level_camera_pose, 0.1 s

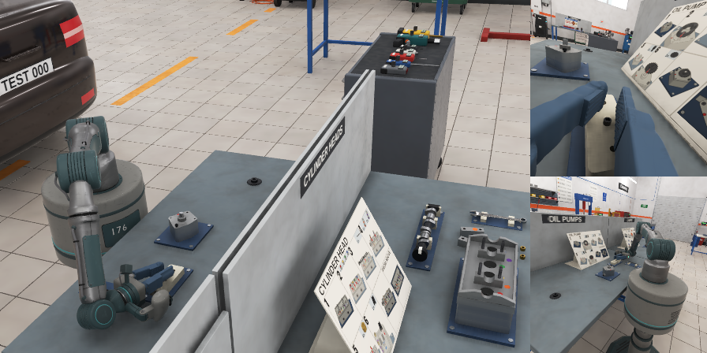R -315 1022 1392, 61 6 79, 78 7 -62, 16. Base. Camera 1076, -2 46 89, 100 4 0
R421755598561506579578507438016 B500500500

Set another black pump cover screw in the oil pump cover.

R421756598561506579578507438015
